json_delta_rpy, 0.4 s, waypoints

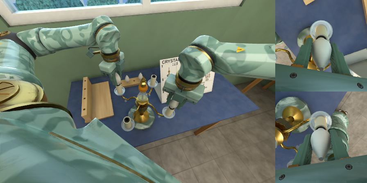R 367 42 281, -1 1 -100, 6 -100 -1, 33. L 341 315 279, 0 -2 -100, 98 18 0, 33. Base. Head 34 52. Camera 114 43 628, 51 35 -79, 56 -83 0

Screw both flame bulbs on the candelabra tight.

{"right": {"position": {"x": -0.6, "y": -0.5, "z": 0.3}, "rotation": {"roll": 0.4, "pitch": 0.6, "yaw": -33.7}, "grip": 0.21}, "left": {"position": {"x": 0.4, "y": 0.3, "z": -0.5}, "rotation": {"roll": 0.2, "pitch": -0.9, "yaw": -33.6}, "grip": 0.00}}
